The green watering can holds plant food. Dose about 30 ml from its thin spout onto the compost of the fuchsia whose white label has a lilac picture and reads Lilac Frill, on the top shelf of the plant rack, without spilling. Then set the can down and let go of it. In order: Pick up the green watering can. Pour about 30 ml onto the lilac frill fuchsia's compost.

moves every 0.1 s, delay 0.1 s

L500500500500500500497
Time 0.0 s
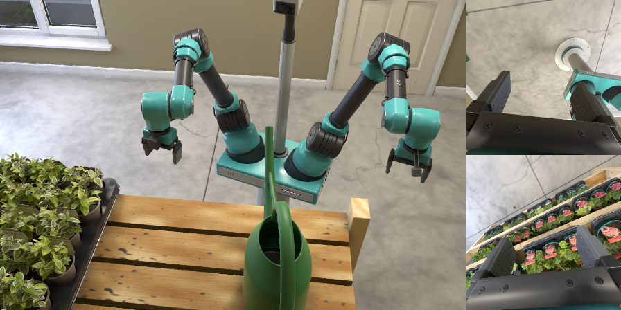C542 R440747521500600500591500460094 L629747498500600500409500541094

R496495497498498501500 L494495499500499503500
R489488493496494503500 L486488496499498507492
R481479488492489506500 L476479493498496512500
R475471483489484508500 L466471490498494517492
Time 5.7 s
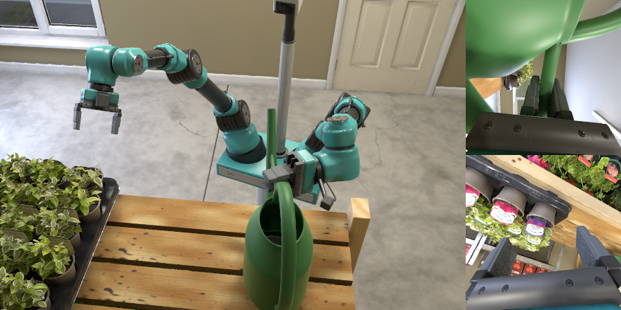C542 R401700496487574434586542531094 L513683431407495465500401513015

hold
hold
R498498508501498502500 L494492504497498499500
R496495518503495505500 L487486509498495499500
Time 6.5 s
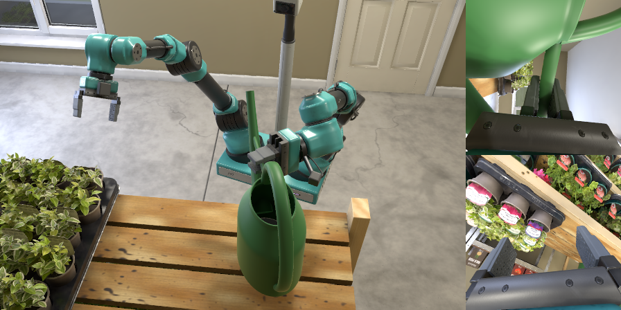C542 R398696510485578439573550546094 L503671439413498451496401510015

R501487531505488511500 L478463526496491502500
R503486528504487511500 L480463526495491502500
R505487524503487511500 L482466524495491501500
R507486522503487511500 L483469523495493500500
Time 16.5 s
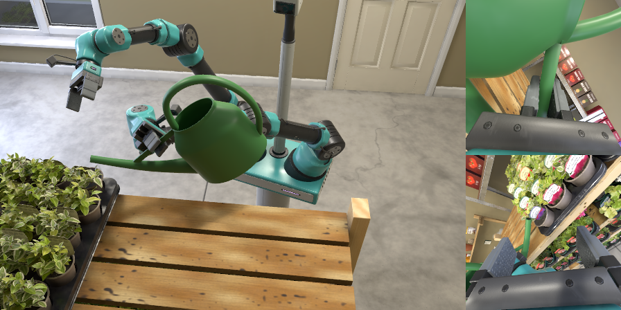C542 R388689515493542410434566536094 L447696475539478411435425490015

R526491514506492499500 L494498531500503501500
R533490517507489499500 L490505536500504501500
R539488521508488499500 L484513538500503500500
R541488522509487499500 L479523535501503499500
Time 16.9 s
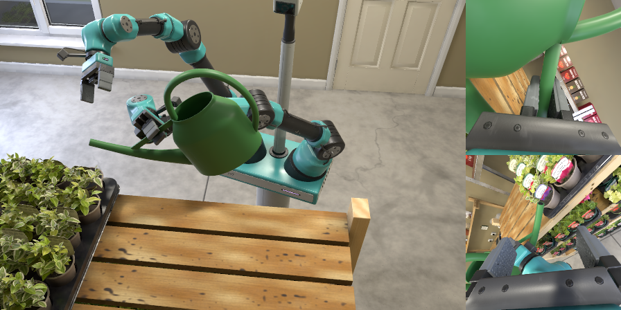C542 R400686521505551414430564533094 L443698489536480409440420494015

R542487522510486499500 L477528533500503499500
R543487523510486499500 L477528532500503499500
R542488523509487499500 L476529530500502499500
R541487523509487499500 L477528530500502499500
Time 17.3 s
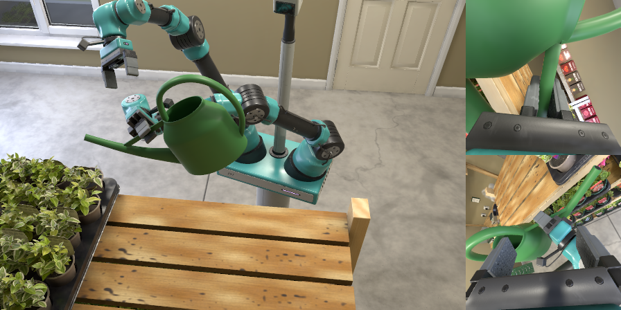C542 R419680531522562425425560527094 L433710504534481408443418496015

R536489519509488499500 L479526526500502498500
R532491517507490499500 L482524523500502498500
R524493513505492499500 L484520519
R517494510504494500500 L486517517500501497500
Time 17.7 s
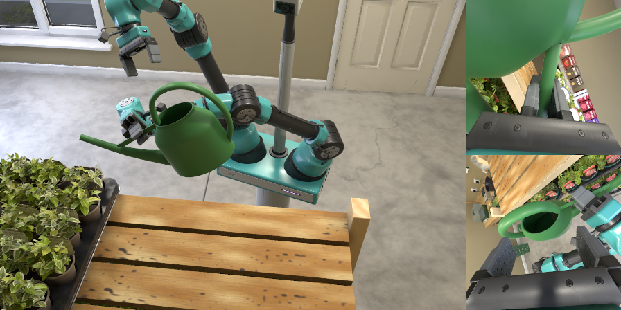C542 R434675540534570437421558522094 L425722516532481407445417498015

R509498504 L490512512500501497500
L493508510
L496504504500501497500
L499501501
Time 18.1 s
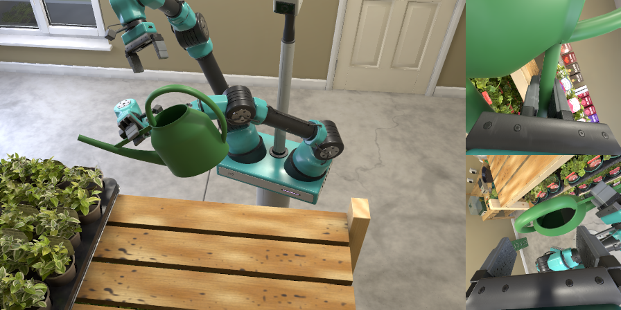C542 R437674542536571440421557520094 L421727521531481407445417499015

hold
hold
L500499500500500498500
hold
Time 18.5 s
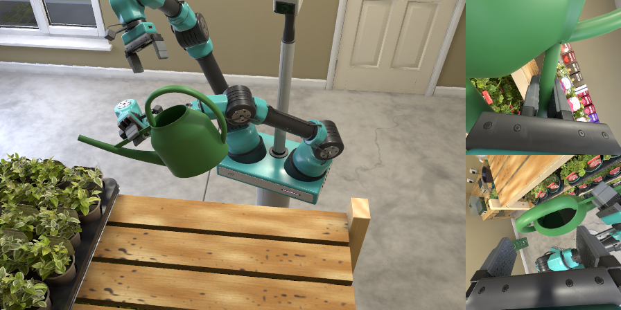C542 R437674542536571440421557520094 L421728521530481407445417499015

hold
hold
hold
hold
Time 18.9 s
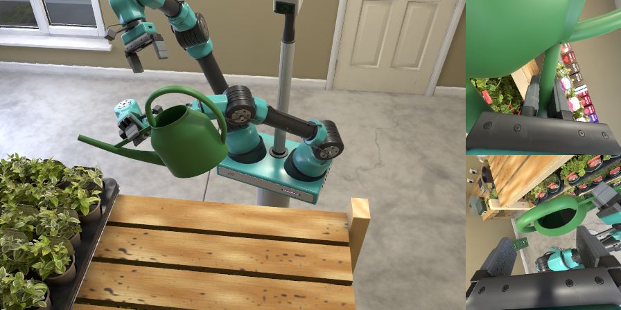C542 R437674541536571440421557520094 L421728521530481407445416499015

hold
hold
hold
hold
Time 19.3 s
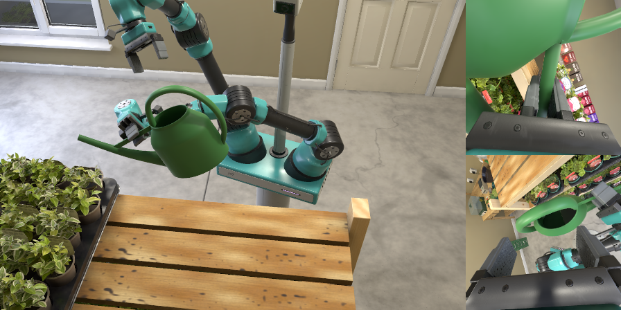C542 R437674541536571440421557520094 L421728521530481407445416499015

hold
hold
hold
hold
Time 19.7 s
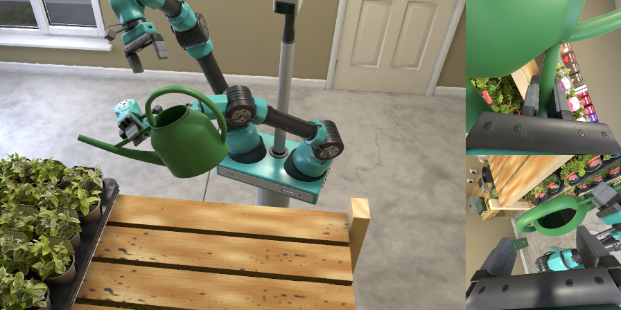C542 R437674541536571440421557520094 L421728521530481407445416499015

hold
L503494492499499498500
L508488483499499500500
L513482473499499502500
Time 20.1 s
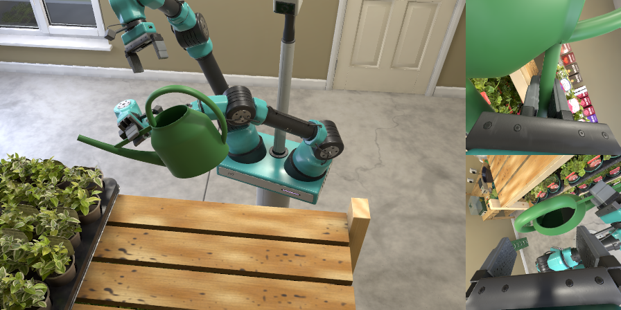C542 R437674542536571440421557520094 L421726518531481407446416499015

L517477469499498503500
L521476466500497504500
L524473467501497505500
L527471469503497505500
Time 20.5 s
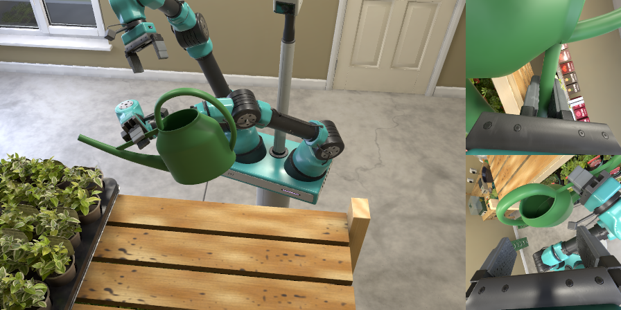C542 R437674542536571440421557520094 L429717505536483408454411498015

L529471472503498504500
L531470475502500503500
L533468476500501501500
L533467478499503499500
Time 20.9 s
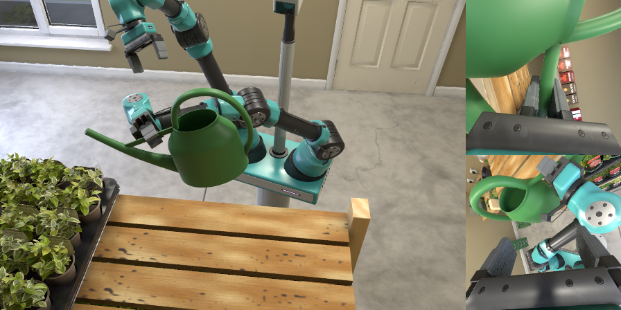C542 R437674541536571440421557520094 L442704492538490408463407495015

L532468478498504499500
L532467480498506500500
L531468479498508499500
L531466479499509499500
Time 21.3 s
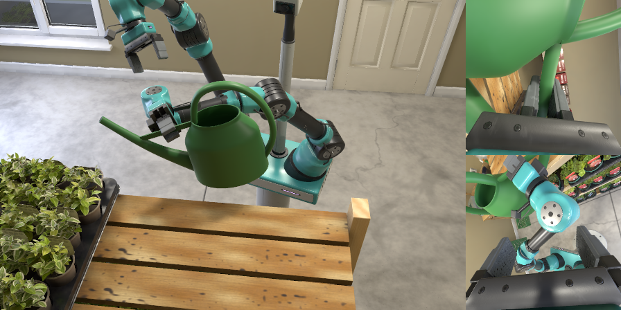C542 R437674542536571440421557520094 L458688481528487405465406503015

L529466479500510500500
L527464480502512501500
L525464479503513501500
L522463479504514501500
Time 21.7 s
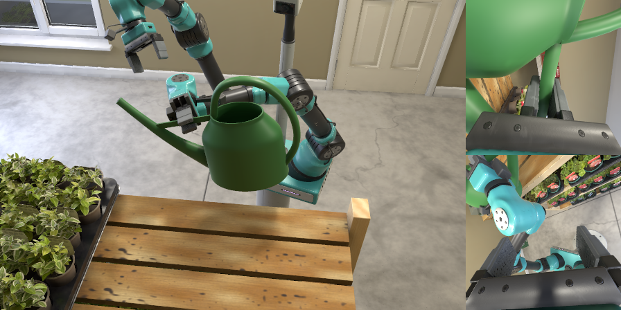C542 R437674541536571440421557520094 L468675472513489401470405507015

L520463480505515502500
L519464481505515503500
L517466482505514503500
L516469482505514503500
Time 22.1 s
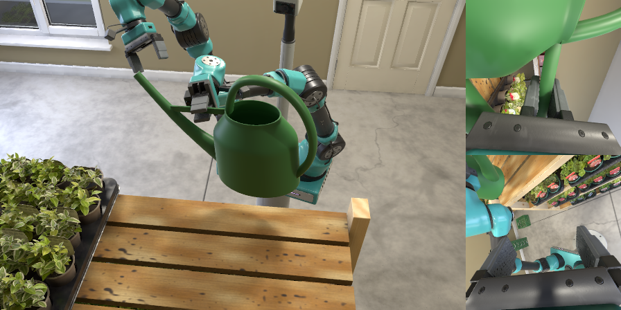C542 R437674541536571440421557520094 L477659463490497401478403506015

L516472482504515503500
L518475482502515503500
L519478481502515504500
L520485479501514503500
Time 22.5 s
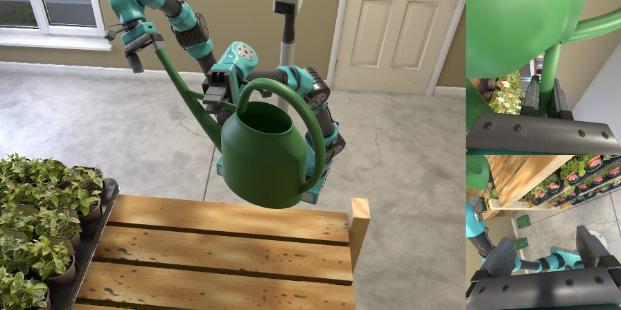C542 R437674541536571440421557520094 L485648455466501406488401504015

L519493479500513502500
L521501477500512501500
L519509476500512500500
L518518475501512498500
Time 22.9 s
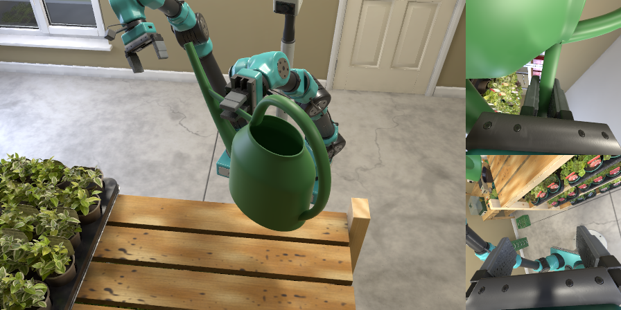C542 R437674541536571440421557520094 L493646445446500416495400503015

R500500500 L516525476501512497500
L515531478500512496500
L516534480500512495500
L514538483500513494500
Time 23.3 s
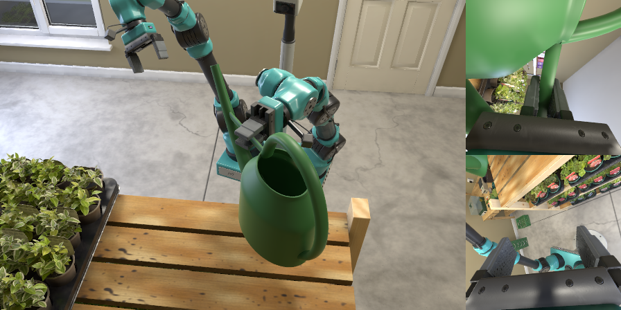C542 R437674541536571440421557520094 L501658434430503429494400502015

L512539487499514495500
L514535492498514496500
L513531497497514497500
L514524500495513499500
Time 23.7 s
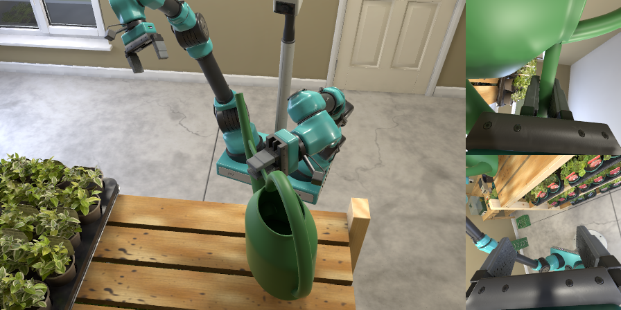C542 R437674541536571440421557520094 L507676429414505449491401505015

L513519502494511501500
L511518503495509501500
L509519502496507501500
L507519500496505500500
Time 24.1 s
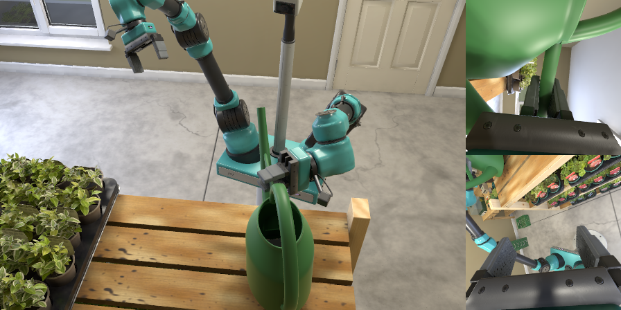C542 R437674541536571440421557520094 L511684430408500461495401511015

L503518497497502500500
L500516497
L499513497
L500508498
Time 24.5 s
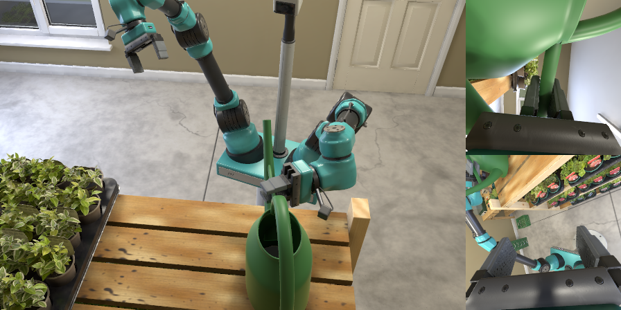C542 R437674541536571440421557520094 L512691429407498464497401512015

hold
hold
hold
L500499500500500497500
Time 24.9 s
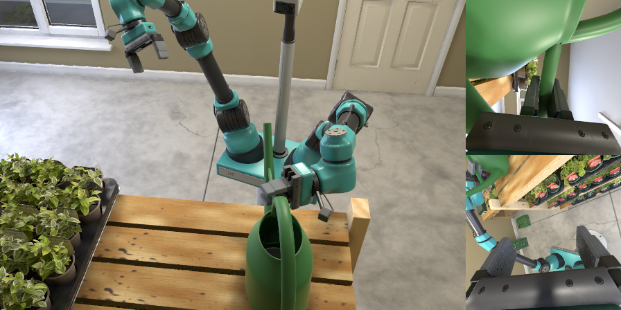C542 R437674541536571440421557520094 L513692429407497464497401514015

hold
hold
hold
hold
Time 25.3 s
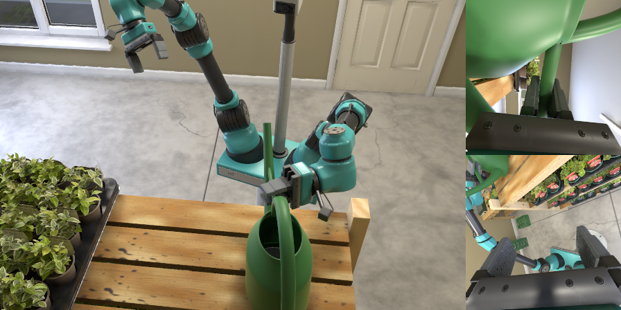C542 R437674541536571440421557520094 L513692429407499464495401514015

L500499500500500497500
hold
hold
hold
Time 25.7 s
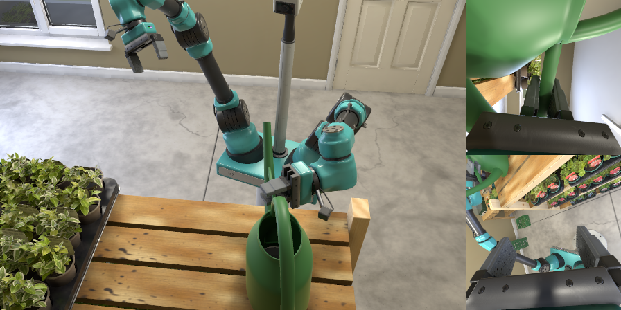C542 R437674541536571440421557520094 L513692429407501464494401513015

L500500500499500499527
L500501500499500502500
hold
hold
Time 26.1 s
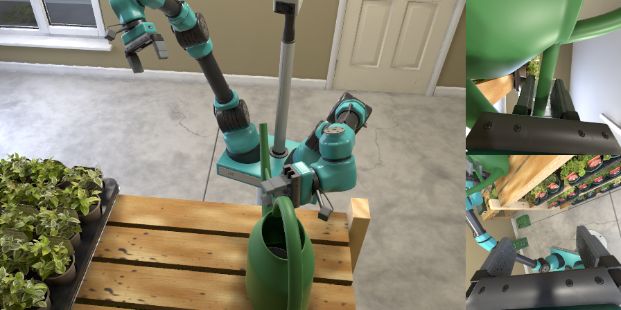C542 R437674541536571440421557520094 L513692429407499464496401514032

hold
L500500500
hold
L504500502500500502500
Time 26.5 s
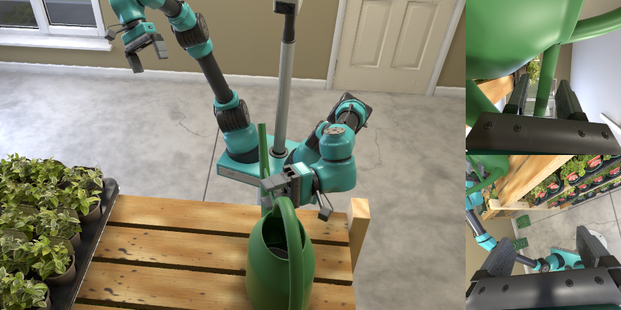C542 R437674541536571440421557520094 L513692429407499464495401514042

L511502504500500503500
L520502507
L527500511
L533498514
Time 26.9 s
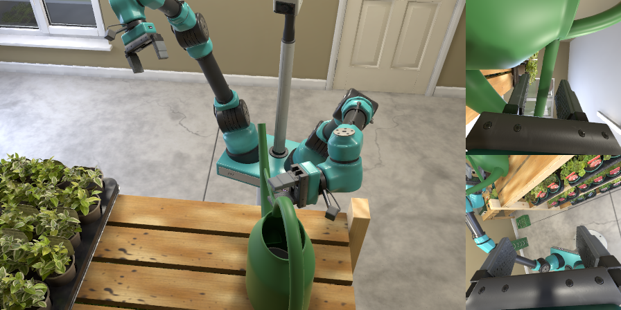C542 R437674541536571440421557520094 L519693431407496464498401514042

L536498515
L535499514
L529499512
L522499509
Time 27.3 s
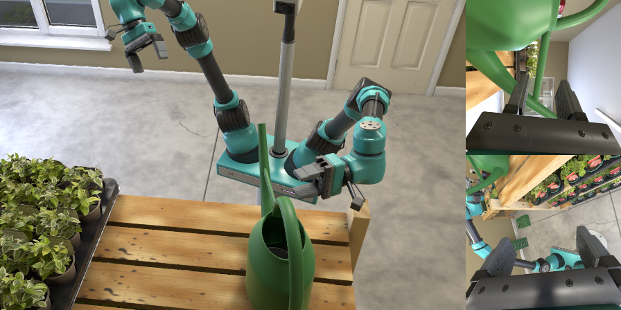C542 R437674541536571440421557520094 L534692437407496464498401514042

L517499507
L511500504
hold
hold
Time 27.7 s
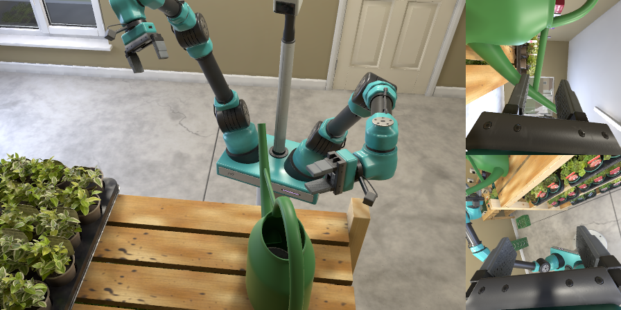C542 R437674541536571440421557520094 L541691440407496464498401514042

hold
hold
hold
hold
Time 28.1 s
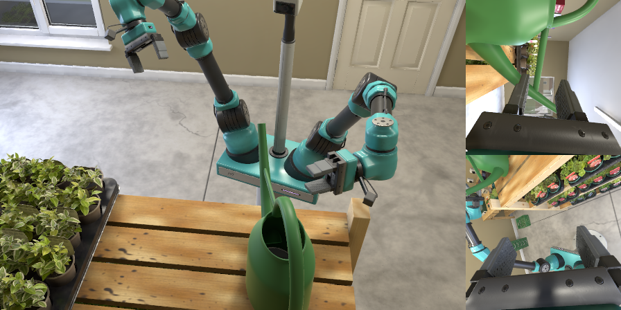C542 R437674541536571440421557520094 L540692440407497464498401514042

hold
hold
hold
hold
